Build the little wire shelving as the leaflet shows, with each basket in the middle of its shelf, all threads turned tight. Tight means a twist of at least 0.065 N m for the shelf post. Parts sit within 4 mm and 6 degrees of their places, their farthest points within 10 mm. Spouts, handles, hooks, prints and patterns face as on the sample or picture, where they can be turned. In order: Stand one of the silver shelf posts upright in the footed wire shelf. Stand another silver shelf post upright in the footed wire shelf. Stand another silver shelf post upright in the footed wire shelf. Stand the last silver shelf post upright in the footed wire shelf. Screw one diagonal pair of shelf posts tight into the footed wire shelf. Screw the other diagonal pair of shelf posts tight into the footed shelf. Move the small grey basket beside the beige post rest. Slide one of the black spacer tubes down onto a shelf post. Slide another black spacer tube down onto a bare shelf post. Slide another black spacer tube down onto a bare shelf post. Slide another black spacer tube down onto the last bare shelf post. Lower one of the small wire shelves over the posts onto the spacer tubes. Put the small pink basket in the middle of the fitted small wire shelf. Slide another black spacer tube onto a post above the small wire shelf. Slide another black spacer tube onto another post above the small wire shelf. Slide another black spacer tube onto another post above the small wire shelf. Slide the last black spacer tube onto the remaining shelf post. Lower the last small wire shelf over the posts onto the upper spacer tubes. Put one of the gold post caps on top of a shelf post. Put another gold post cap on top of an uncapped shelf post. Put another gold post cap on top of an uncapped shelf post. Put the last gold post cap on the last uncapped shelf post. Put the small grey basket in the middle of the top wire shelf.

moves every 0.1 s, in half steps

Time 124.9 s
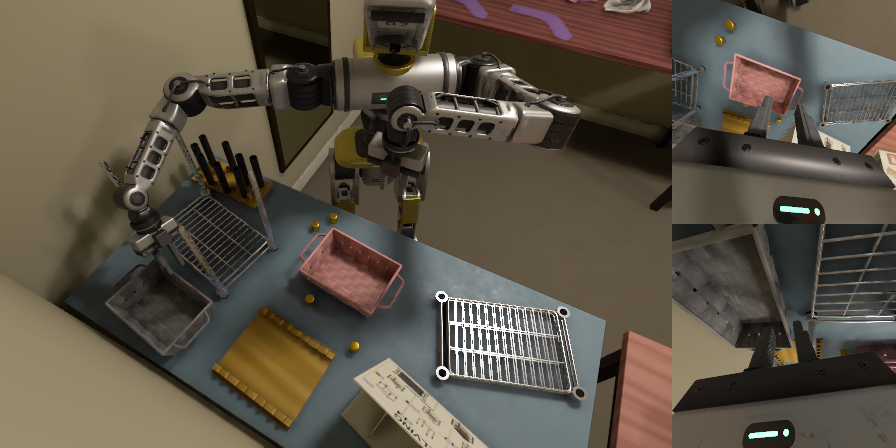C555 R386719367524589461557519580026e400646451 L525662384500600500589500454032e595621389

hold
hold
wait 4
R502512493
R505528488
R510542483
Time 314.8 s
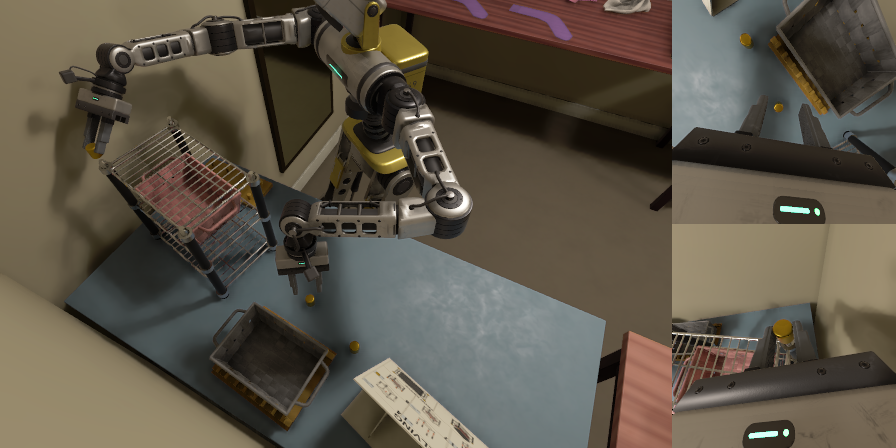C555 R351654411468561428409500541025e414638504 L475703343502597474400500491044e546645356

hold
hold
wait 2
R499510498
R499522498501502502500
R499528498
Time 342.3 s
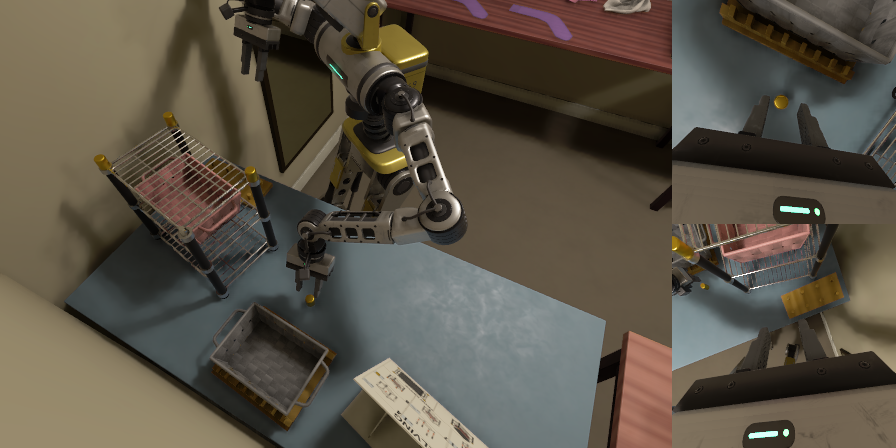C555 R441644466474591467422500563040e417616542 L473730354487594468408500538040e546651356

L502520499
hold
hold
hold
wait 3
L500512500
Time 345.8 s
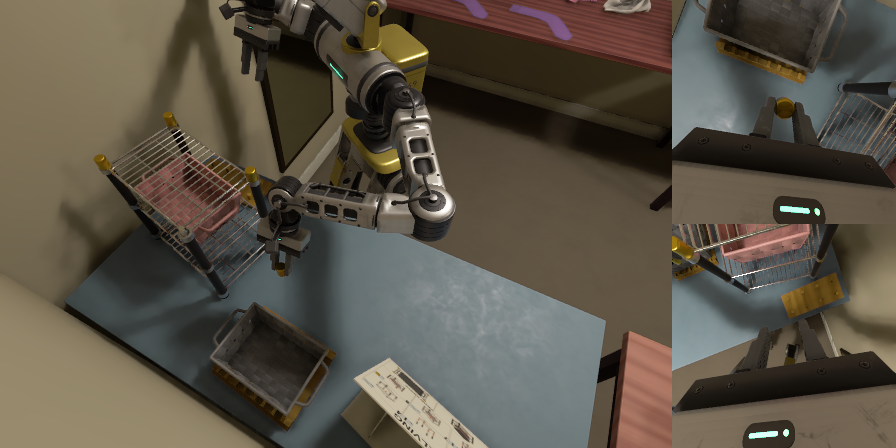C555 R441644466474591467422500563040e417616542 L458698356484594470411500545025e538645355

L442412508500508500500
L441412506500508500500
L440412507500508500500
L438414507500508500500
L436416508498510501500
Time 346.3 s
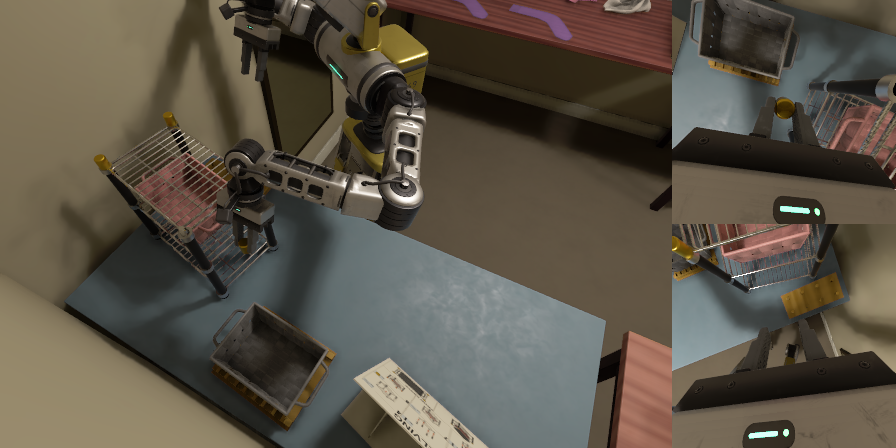C555 R441644466474591467422500563040e417616542 L441674358483594471415500552025e521637356

L434418508498510501500e433460521
L434418508500510500500e433456527
L429420508500510500500e433458534
L427426508498510501500e430460541
L430440510499510502500
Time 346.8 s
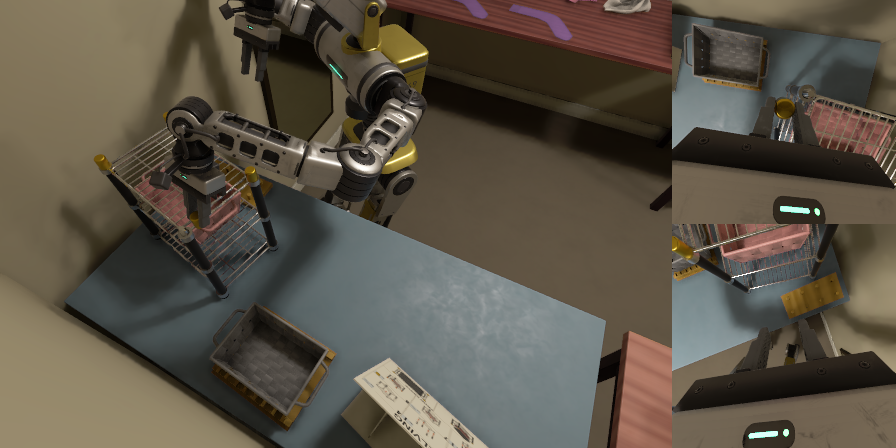C555 R441644466474591467422500563040e417616542 L424654360480594473420500560025e502626365

L438460507499508502500
L449492504498506501500
L463520502498504501500
L482532501
L494530500
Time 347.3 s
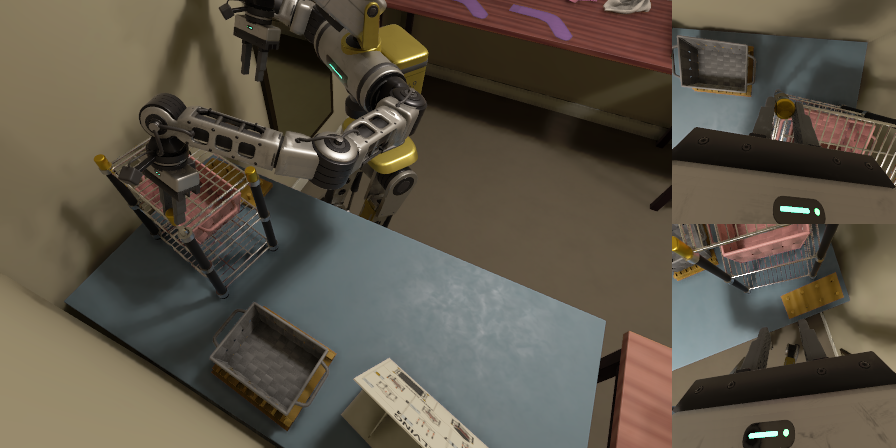C555 R441644466474591467422500563040e417616542 L412653361478594473423501564025e491625371

L499518498
hold
L501502502
hold
L500500500
hold
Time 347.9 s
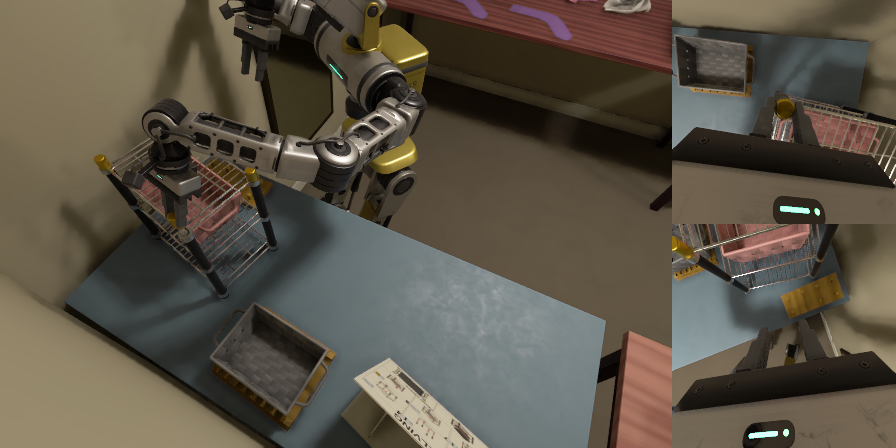C555 R441644466474591467422500563040e417616542 L411655361478594473423500564025e492626371

hold
L499512498
L499524498
L499532498
L500532500
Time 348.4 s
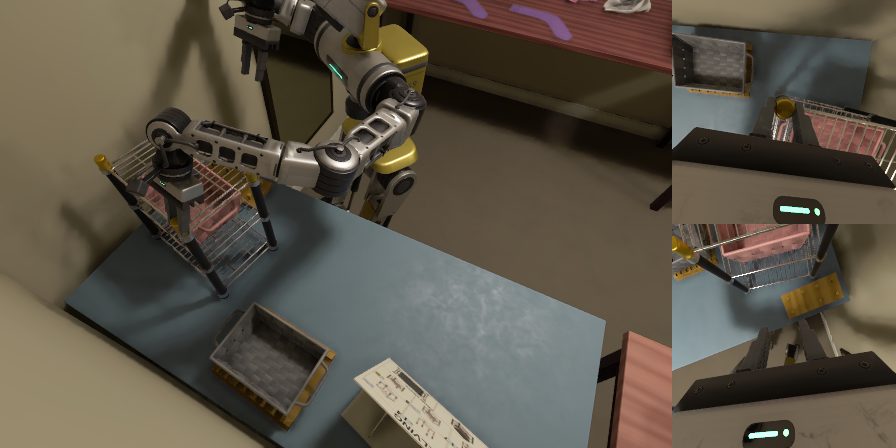C555 R441644466474591467422500563040e417616542 L411659361478594473423500564025e492628370

L500532500
L500532500
L499540498502502499500
L499540498e507508494
L501532498e505504496
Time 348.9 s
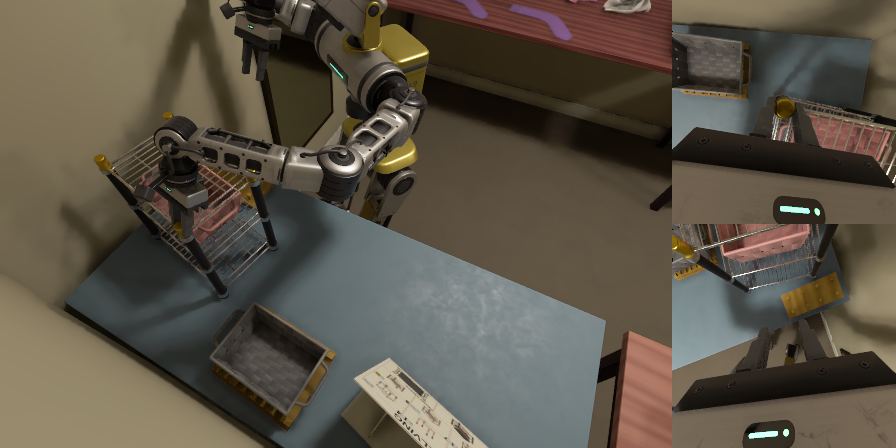C555 R441644466473591467422500563040e417616542 L411664361476593473423499564025e494630368

Le501514496
hold
hold
L499516498501500498500
L500504500500500500515
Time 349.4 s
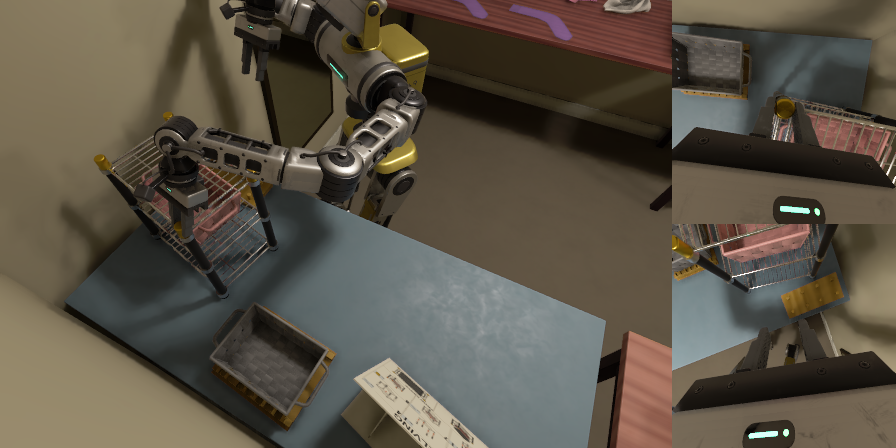C555 R441644466474591467422500563040e417616542 L411664361476593473423499564025e494630368

L500500500
hold
hold
hold
hold
L504484505
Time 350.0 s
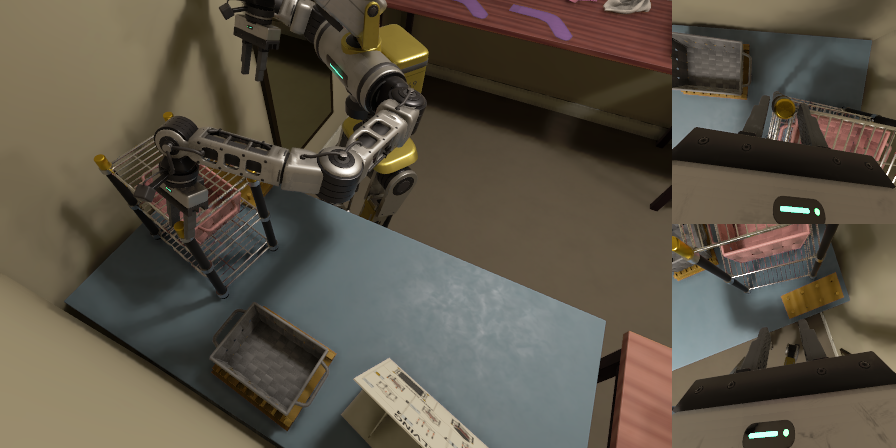C555 R441644466474591467422500563040e417615542 L411664361476593473423499564040e494630368

L509466510
L516448514500502500500
L525440514499506498500
L539454506498516492500e523476493
L553478495495528489486e543484482
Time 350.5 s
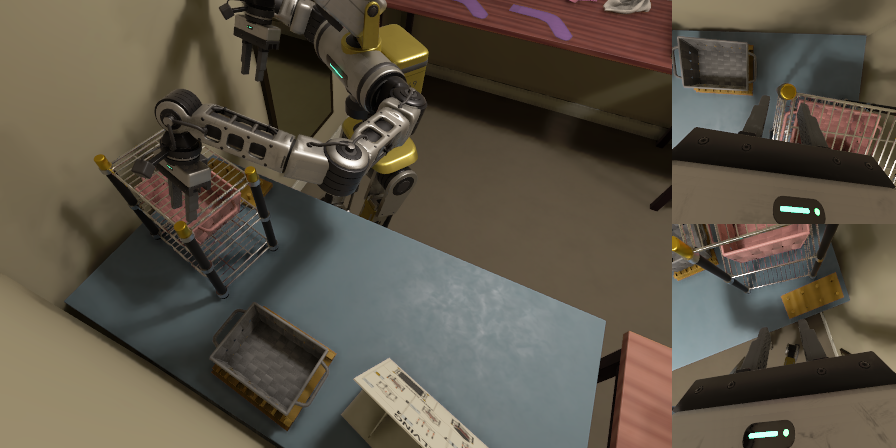C555 R441644466474591467422500563040e417616542 L417652364476593473427501569040e497625367

L568512476493542483500e557510467
L577542463492554479500e572524461
L575562458494558479500e574534462
L573570456494558479500e572538469
L568576456494558479500
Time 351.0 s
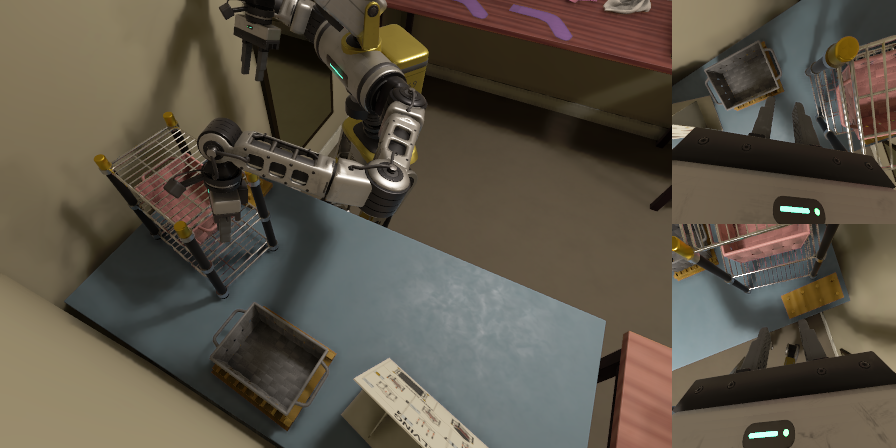C555 R441644466474591467422500563040e417616542 L435661356480595477465515592026e516631358

L566580456495556481500
L562580455495554483500
L560582456496552485500
L556586457496550485500
L551590459498548486500
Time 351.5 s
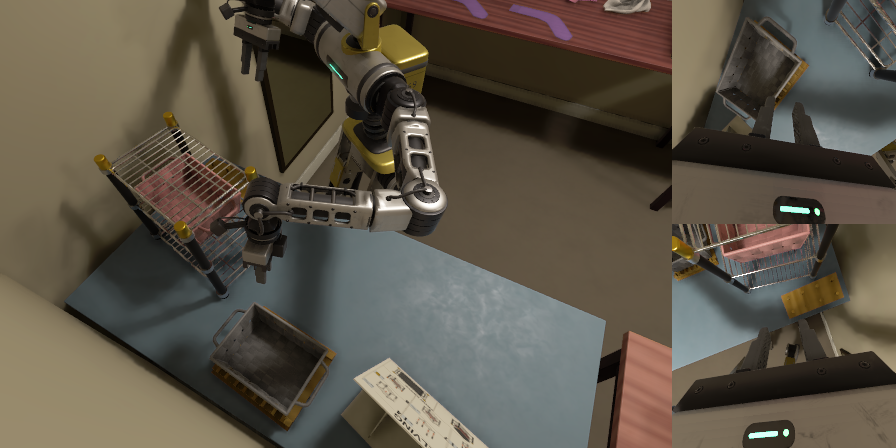C555 R441644466474591467422500563040e417616542 L455686343486597481523521595026e534641355

L545592460499542488500
L539594462497536490500
L527590470498528492500e515514500
L516582477498518494500e500510500
L506562484499510498500
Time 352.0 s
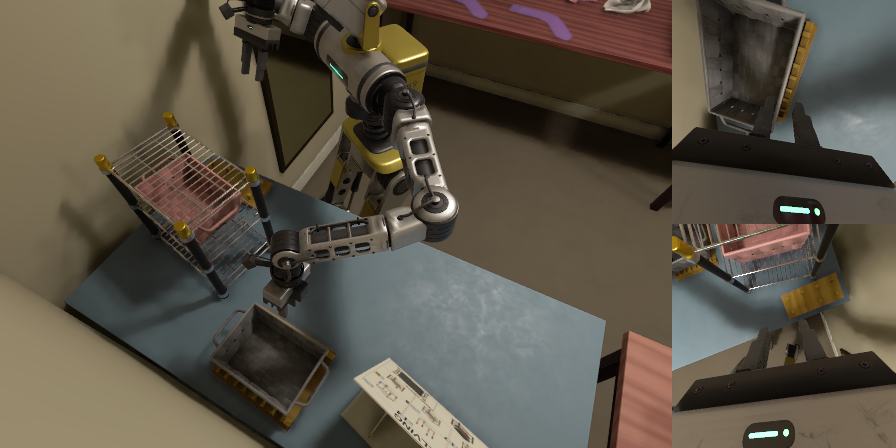C555 R441644466474591467422500563040e417615542 L464711333489598484552519583026e540646355

L502540491
L499518496
hold
L500500500
hold
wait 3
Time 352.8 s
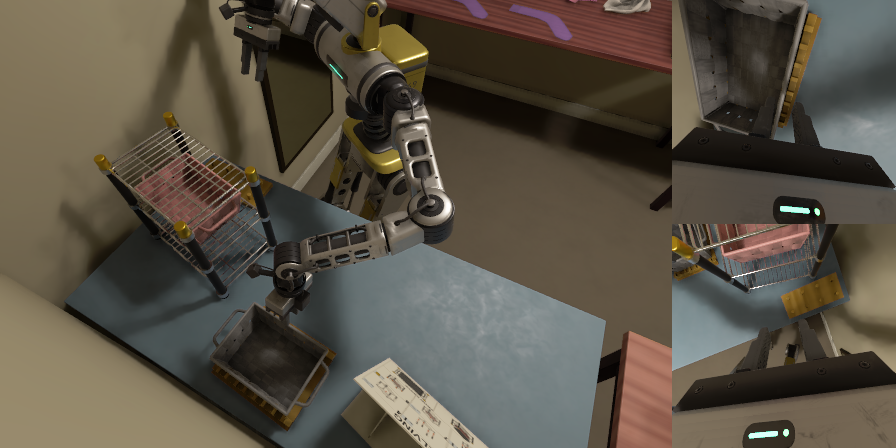C555 R441644466474591467422500563040e417616542 L464716332489598484554519582026e539648355

L499514498
L496532495
L493548491
L493556491
L496552493
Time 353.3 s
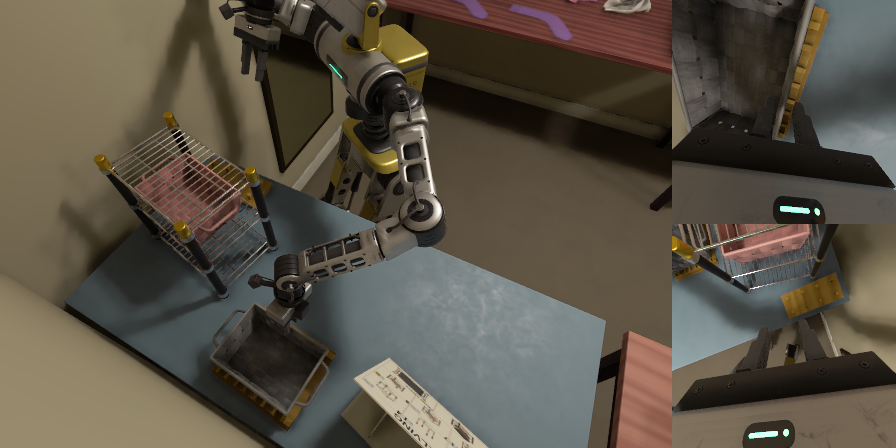C555 R441644466474591467422500563040e417616542 L463726331489598484554519582026e536651355

L496540493
L496530495
L497522497
L499512498
hold
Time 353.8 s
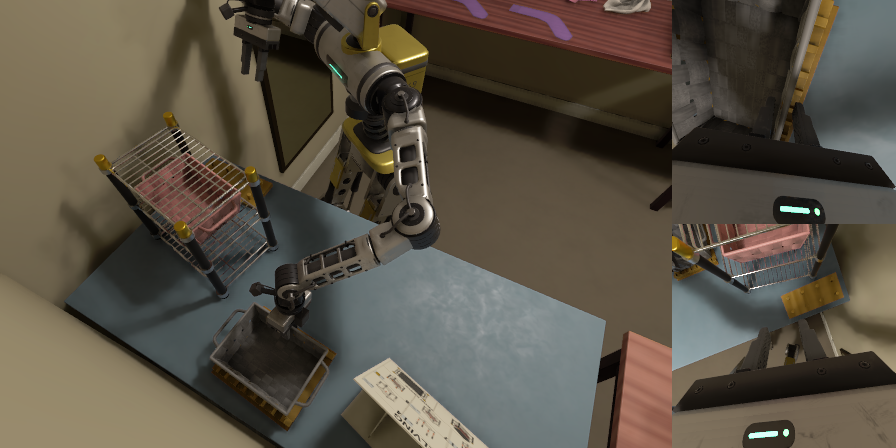C555 R441644466474591467422500563040e417616542 L462734329489598484554519582026e533654355

hold
L500500500500500500497
hold
L500500500500500500497
hold
